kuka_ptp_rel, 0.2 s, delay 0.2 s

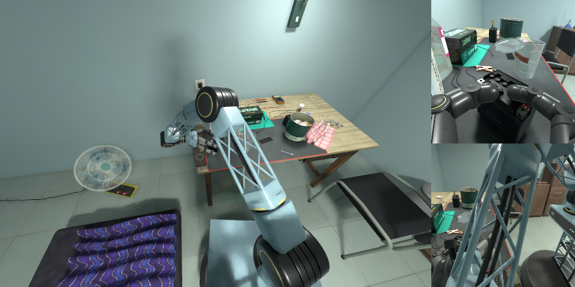R joints -27 58 25 90 -75 113 -117, 666 244 847, 27 -95 -14, -96 -28 4, 10, tips 0 -18 158, 30 125 157, 0 16 160, -30 125 156. Torso joints 348. Base. Head 2 48. Camera 20 207 1498, 67 2 -74, 3 -100 0

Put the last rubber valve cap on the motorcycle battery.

PTP_REL {A1 2.28, A2 -4.71, A3 1.19, A4 1.65, A5 4.98, A6 -8.52, A7 -1.65}
GRIP(10.8)
